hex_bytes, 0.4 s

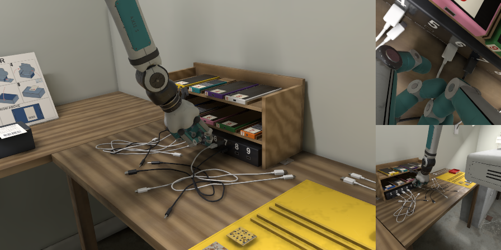R 4 415 987, 43 86 27, 37 11 -92, 27, tips 0 -28 141, -21 7 90, 16 21 147, 10 0 116, 8 -11 115. Base. Camera 459, -2 34 94, 100 7 0

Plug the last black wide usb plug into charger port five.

73F8536597976BC7B6CB58007DE821800800800800800800800800800800800800800800800
